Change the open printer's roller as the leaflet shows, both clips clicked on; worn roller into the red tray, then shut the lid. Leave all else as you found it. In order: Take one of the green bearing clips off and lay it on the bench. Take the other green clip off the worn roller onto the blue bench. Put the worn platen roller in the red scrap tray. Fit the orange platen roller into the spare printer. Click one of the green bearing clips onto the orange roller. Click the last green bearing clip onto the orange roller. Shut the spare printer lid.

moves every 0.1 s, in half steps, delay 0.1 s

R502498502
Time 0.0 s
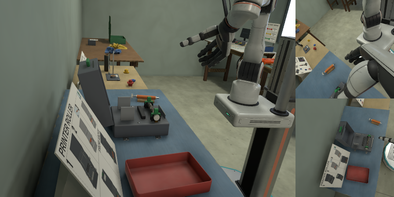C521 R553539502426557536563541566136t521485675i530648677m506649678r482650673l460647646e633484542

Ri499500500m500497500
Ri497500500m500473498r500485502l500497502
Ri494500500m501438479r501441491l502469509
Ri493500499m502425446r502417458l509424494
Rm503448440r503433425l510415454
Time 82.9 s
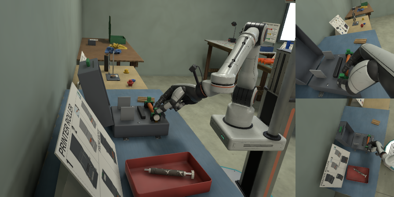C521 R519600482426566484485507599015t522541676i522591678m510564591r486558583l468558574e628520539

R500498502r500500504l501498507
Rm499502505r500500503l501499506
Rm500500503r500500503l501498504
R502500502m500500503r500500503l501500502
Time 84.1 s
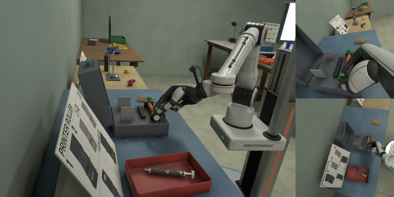C521 R519600482426565484485507599008t521545676i522587678m509561605r486557593l470555584e628520539

Ri501496500
Rt500503500i500496500
Rt500503500i500496500
Ri500496500m501500500
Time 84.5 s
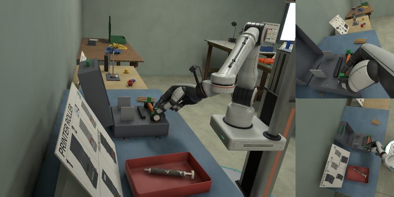C521 R519600482426565484485507599002t522548676i523582678m508561605r486557593l470555584e628520539

Rt500503500i500495500
Rt500499500i500499500
Rt501512496i502488495m500500498r500500498l500500499
Rt502526491i504475489m500500495r500500496l500500496
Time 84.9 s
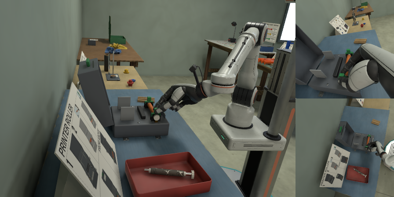C521 R519600482426565484485507599000t522549676i523580678m509561605r486557593l470555584e628520539

Rt504535486i506467484r500500496l501501496
Rm500500495r500500496l501501496
Rt504534486i507467484m500500496r500500496l501501496
R502500502m500500496r500501496
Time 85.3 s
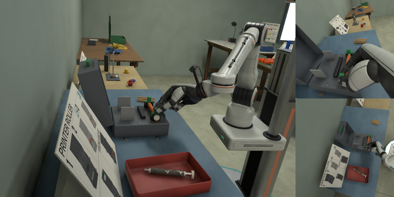C521 R519600482426565484485507599000t522552676i523578678m509562599r486557588l470556579e628520539

R502504502m500500496r500501496l500501497
R500506502m500500496r500501496l500501497
R500510502m500500496r500501496l500501497
R500516502m500500496l500501497
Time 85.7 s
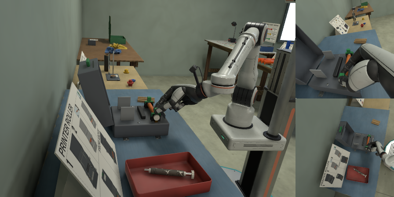C521 R519600482426565484485507599000t522552676i523578677m509562594r486558583l470558575e628520539

R498522502m500501496r499502498l500501498
R498528502
R496532501
R496534501m500501499r500502499
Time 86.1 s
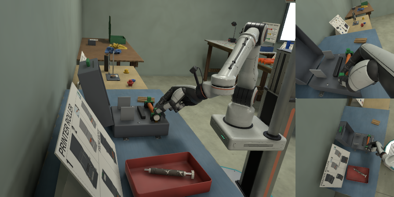C521 R519601482425564484485507599000t523552676i523578677m509563590r486560580l469559573e628520538

R496536501
hold
hold
R494530501
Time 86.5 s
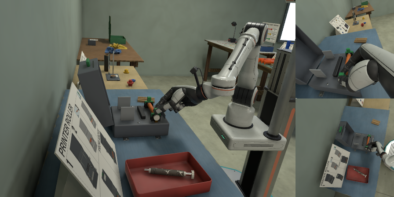C521 R519601482425564483485507599000t524552676i523578677m509564589r486561580l469559572e628520538

R496520501
R498514502
R498506502
R500504502
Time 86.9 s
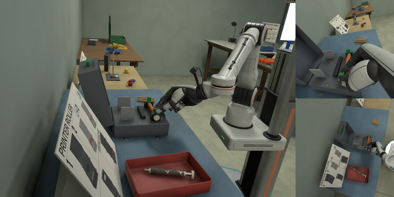C521 R519601482425565484485507599000t524552676i523578677m509564589r486561580l469559572e628521539

hold
hold
R500504502t501517494i503482493
R500502502t501500500i500499500
Rt500499500i500501500
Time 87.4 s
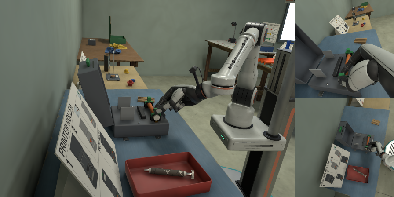C521 R519601482426565484485507599000t523552676i523578678m509564589r486561580l469559572e628520539

Rt500499500i500501500
Rt500499500i500502500
Rt500498500i500502500
Rt499491500i498510499m500497504r500497504l500500503
